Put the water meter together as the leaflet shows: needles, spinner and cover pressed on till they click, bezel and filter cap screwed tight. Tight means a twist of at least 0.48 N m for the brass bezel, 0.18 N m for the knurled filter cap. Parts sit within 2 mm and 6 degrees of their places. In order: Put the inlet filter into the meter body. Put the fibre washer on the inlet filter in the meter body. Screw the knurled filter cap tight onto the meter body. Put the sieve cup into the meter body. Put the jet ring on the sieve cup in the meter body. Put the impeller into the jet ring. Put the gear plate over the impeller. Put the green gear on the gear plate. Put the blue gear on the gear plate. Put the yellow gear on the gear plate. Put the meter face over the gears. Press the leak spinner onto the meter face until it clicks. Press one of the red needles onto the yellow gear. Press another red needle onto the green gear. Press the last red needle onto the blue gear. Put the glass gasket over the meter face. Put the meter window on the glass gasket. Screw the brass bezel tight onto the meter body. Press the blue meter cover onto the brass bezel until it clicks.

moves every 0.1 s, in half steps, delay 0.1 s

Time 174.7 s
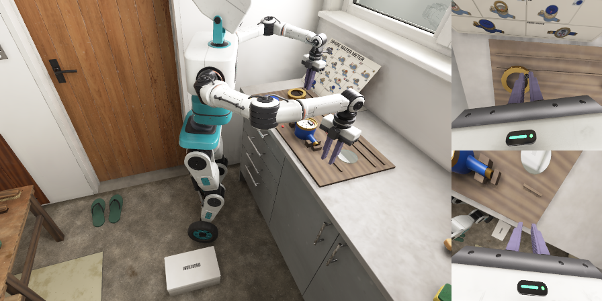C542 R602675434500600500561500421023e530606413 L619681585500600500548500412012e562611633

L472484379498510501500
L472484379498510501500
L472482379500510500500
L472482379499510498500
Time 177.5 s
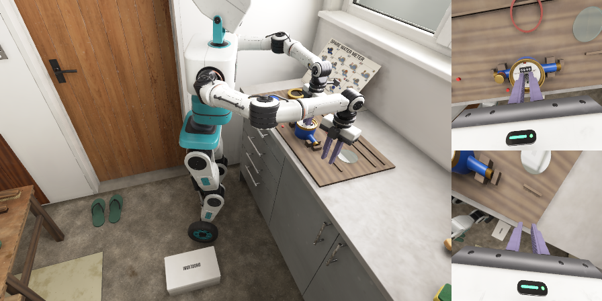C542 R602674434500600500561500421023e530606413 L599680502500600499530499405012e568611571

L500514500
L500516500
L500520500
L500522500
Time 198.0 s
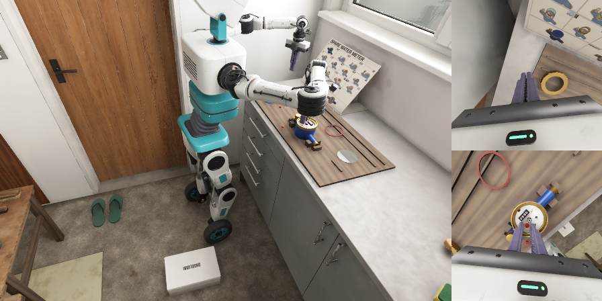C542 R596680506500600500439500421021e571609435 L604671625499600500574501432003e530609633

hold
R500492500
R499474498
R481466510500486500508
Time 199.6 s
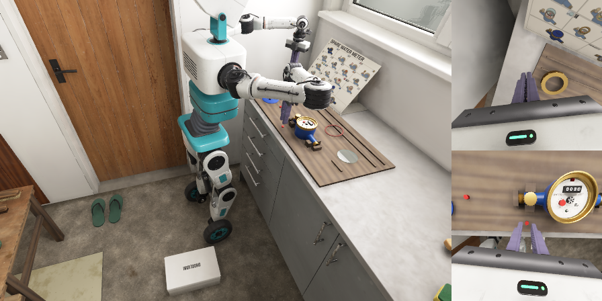C542 R575688517500600500518500402023e578608443 L604671625499600500574501432003e530609633

R502510499500496500500
R502524499500490500500
R500532500500490500500
R500532500502492499500
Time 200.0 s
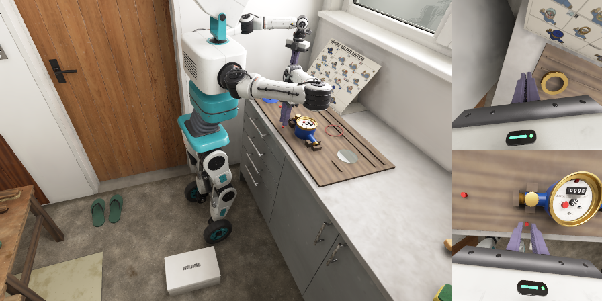C542 R576692517500600500522500403023e578609443 L604671625499600500574501432003e530609633

R500522500502494499500
R500512500500498500500
hold
hold
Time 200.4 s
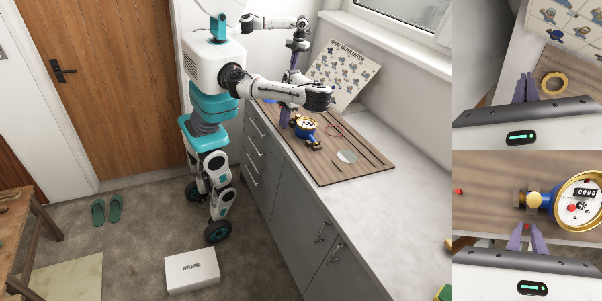C542 R576696517500600500526500403023e579611443 L604671625499600500574501432003e530609633

R500500500500500500485
hold
hold
hold
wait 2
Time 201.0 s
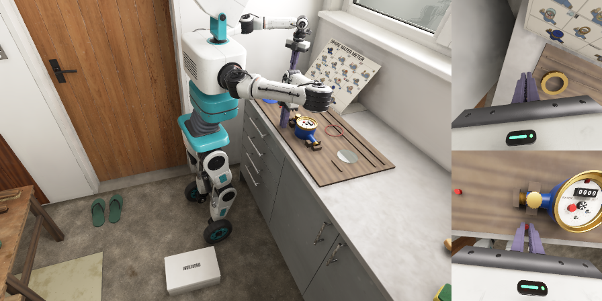C542 R576696517500600500526500403011e579611444 L604671625499600500574501432003e530609633

hold
R500500500500500500496
R500500500500500500504
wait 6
R500484500500494500500
R500466500500482500500e494482497
R500456500500452500500e492478493
R500450500500422500500e492484493
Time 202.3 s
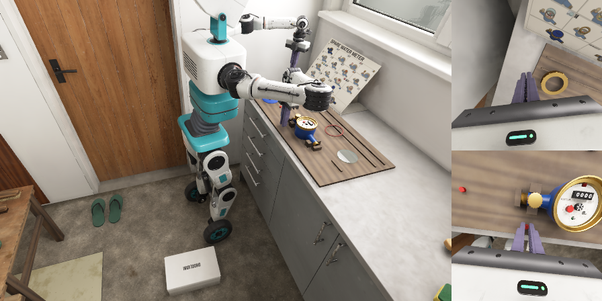C542 R576692517500600500531500405011e578610443 L604671625499600500574501432003e530609633

R500452500500408500500e493486495
R500458500498404501500e496488497
R500462500498404501500e497490499
R502464499500404500500e496492500
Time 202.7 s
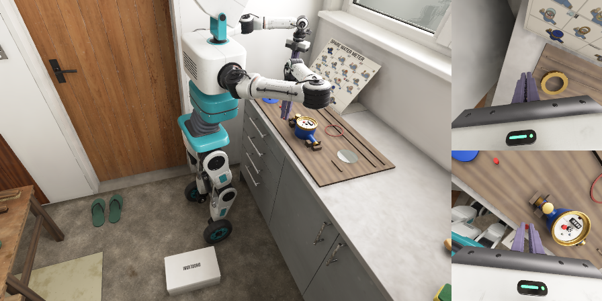C542 R576682517500600501582500443011e576606442 L604671625499600500574501432003e530609633

R506466494500404500500e494496492
R510472490500404500500e493500490
R515478485500404500500e490506485
R520482482499404498500e490508485
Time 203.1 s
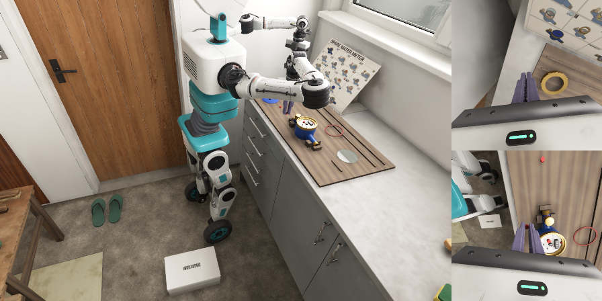C542 R577675516500600501599500512011e575605440 L604671625499600500574501432003e530609633

R523486479497404499500e491506487
R523490479498404501500e490506485
R524492476500404500500
R525494475499404498500
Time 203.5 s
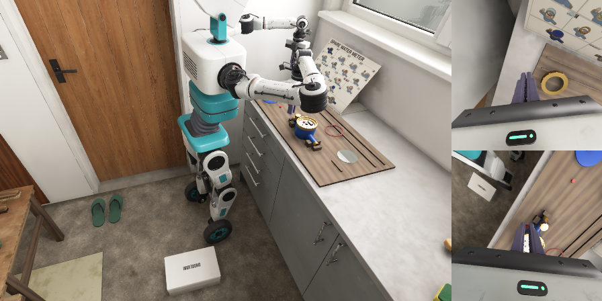C542 R581672511500600500566500575011e572607437 L604671625499600500574501432003e530609633

R527496474499404498500
R530496475499404498500
R532496471497404499500
R533498469497408499500e488506486
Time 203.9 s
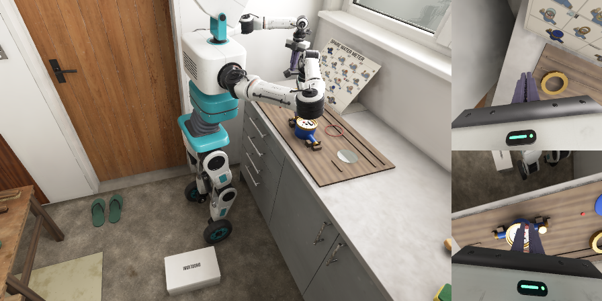C542 R587670506500600501500499600011e570611433 L604671625499600500574501432003e530609633

R527504474500424500500e486502487
R521510480500446500500
R512508489499472498500
hold
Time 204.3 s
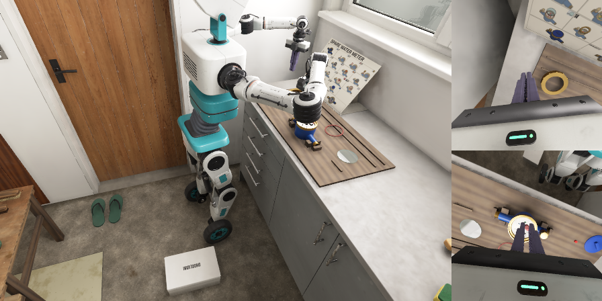C542 R593671500500600501446499584011e567612430 L604671625499600500574501432003e530610633

hold
hold
hold
R500510500498498501500
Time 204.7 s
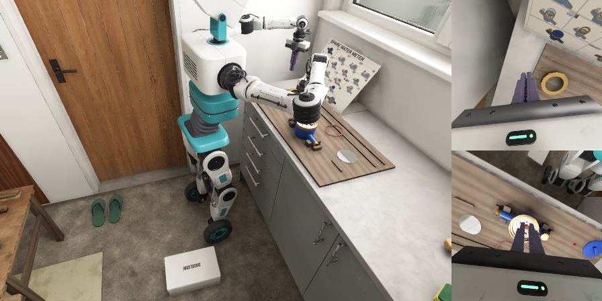C542 R594671500501600500443500582011e567612430 L604671625499600500574501432003e530610633

R500522500
R498526501
R498526501
R500522500
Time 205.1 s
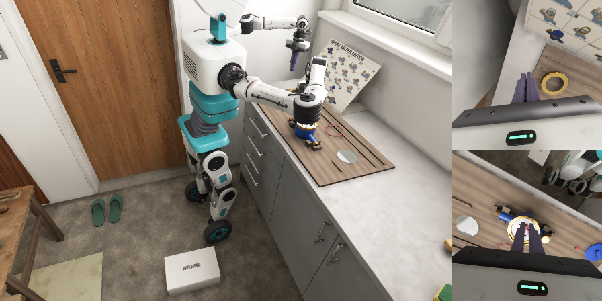C542 R594676500500600499443501582011e567613430 L604671625499600500574501432003e530610633

R500518500
R501514502
R500512500
R500508500
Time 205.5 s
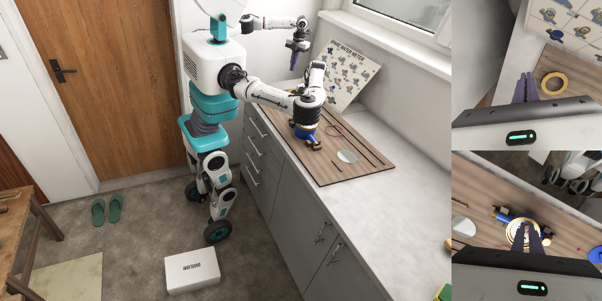C542 R594680500500600499443501582011e567614430 L604671625499600500574501432003e530610633

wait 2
R500506500
R500510500
R500514500
R499516498
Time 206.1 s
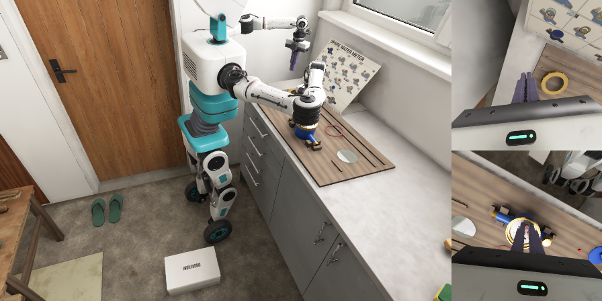C542 R594680500501600499443501582011e567614430 L604671625499600500574501432003e530610633

R499518498
R499520498
hold
hold
R499516498
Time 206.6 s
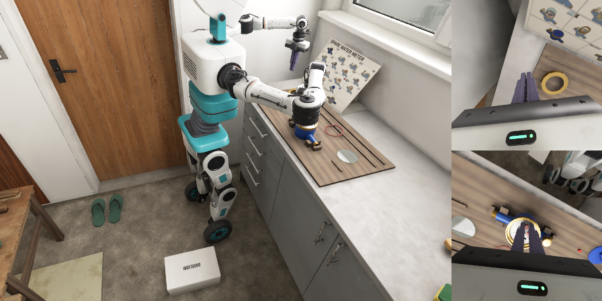C542 R594680500501600500443500582011e567615430 L604671625500600500574501432003e530610633

R499510498
R499506498
R500502500
R500500500
hold
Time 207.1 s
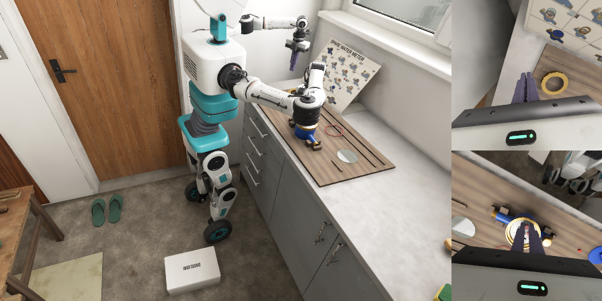C542 R594680500500600500443500582011e567615430 L604671625499600500574501432003e530610633

hold
R499500498501500502510
R499500498501500502504
hold
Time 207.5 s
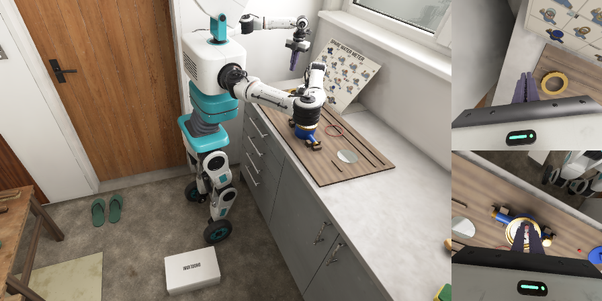C542 R594680500500600500443500582011e567615430 L604671625499600500574501432003e530610633

hold
hold
hold
R501492502
R501478502
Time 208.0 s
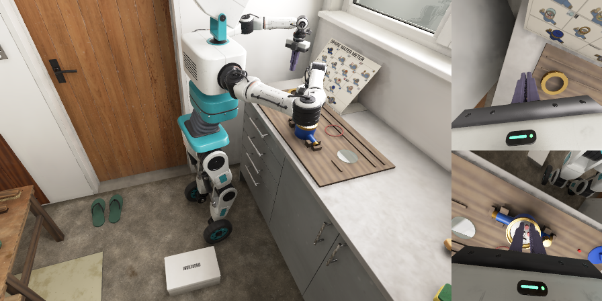C542 R594680500499600500443500582015e567615430 L604671625499600500574501432003e530610633

R495470521499506498508
R486470555500514500500
R479482588500522500500
R477498610500534500500e561460590
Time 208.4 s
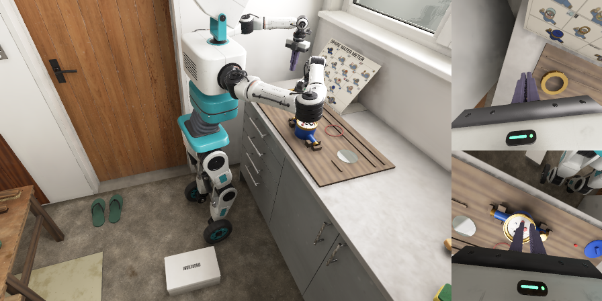C542 R592675505500600500447500585018e571612434 L604671625499600500574501432003e530610633

R473512619500542500500
R471520620500546500500
R471528620503546501500
R473534619503546501500e535492617
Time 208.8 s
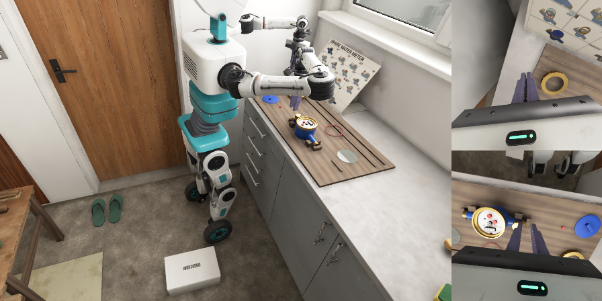C542 R587676530500600498474502596023e584605456 L604671625499600500574501432003e530609633

R473536614502544499500e525496616
R474538609502538499500e516504611
R481536587502526499500e508508587
R490532553502516499500
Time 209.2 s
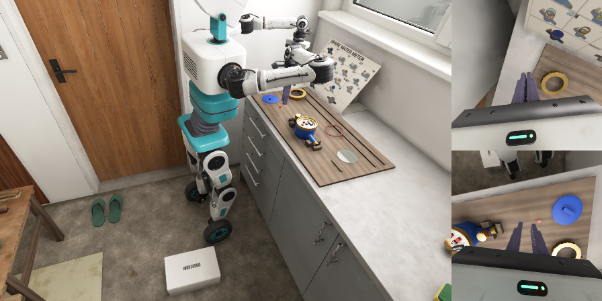C542 R581684555499600498505502600023e590604482 L604671625499600500574501432003e530609633

R495522525
R500508509504502500500
R501502502
hold
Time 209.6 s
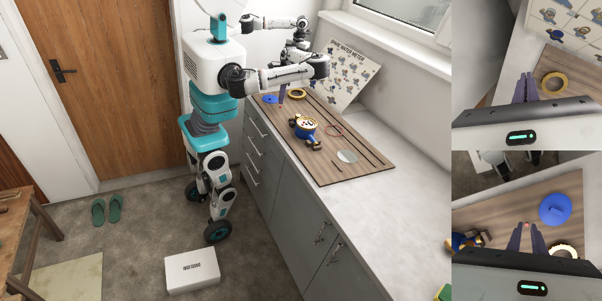C542 R579688563500600499513501599023e591606490 L604671625499600500574501432003e530609633

R500500500500500500500
R501500502500512500500
R501500502500532500500
R502498499500556500500
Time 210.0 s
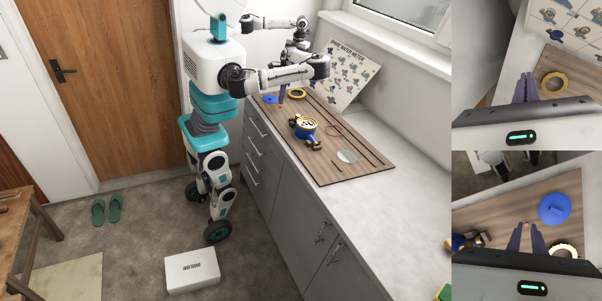C542 R579688563500600500516500599023e591606490 L604671625499600500574501432003e530609633

R500498500500582500500
R499500498500596500500
R499500498499600498500e496484505
R500500500500600500500
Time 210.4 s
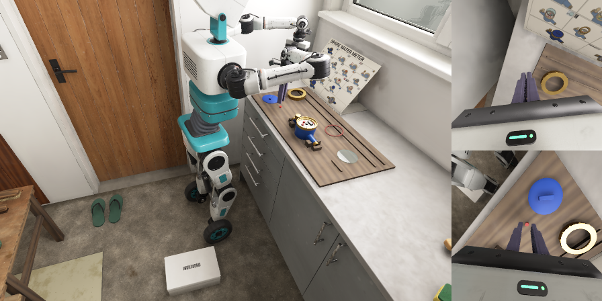C542 R579688563500600500566500575023e590605490 L604671625499600500574501432003e530609633

R498500501500600500500
R502500499500600500500e496484505
R500500500500600500500
R500498500500602500500
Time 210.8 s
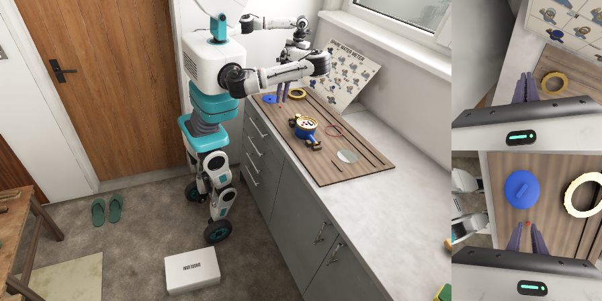C542 R579688562500600500600500509023e589601491 L604671625499600500574501432003e530609633

R500500500500602500500
R500500500500600500500
R500500500500600500500e494482506
R500500500500600500500
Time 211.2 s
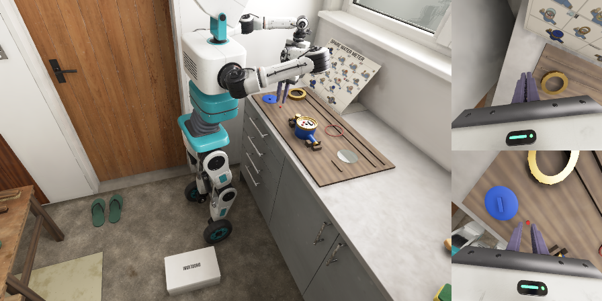C542 R579688563500600500578500437023e589599491 L604671625499600500574501432003e530609633

R500498500499600498500
R499500498500588500500
R500500500500570500500
R500500500500544500500e494486506
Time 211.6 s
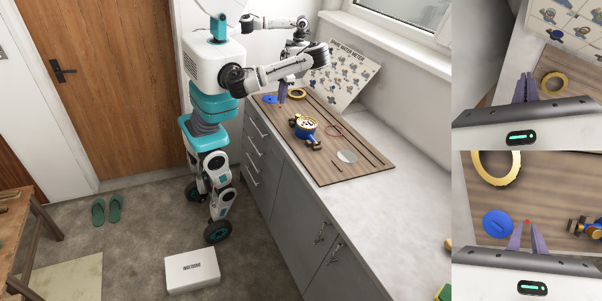C542 R579688562500600500517500401023e587595492 L604671625499600500574501432003e530609633

R500500500500518500500
hold
hold
R500510500500506500500
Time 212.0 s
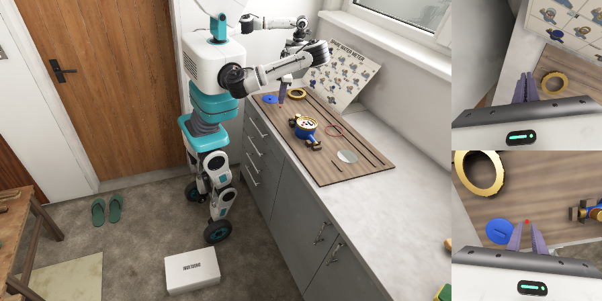C542 R579688562500600500497500400023e587593493 L604671625499600500574501432003e530609633

R501522502499512498500
R501532502499514498500
R502536499500514500500
R502526499
